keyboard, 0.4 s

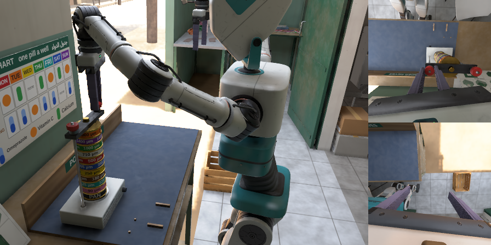R 86 317 1553, 0 100 0, 33 0 94, 128. L -262 380 918, 0 100 0, 0 0 -100, 31. Base. Camera 1596, 1 43 90, 100 -3 0

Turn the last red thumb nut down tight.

L> e31 x10
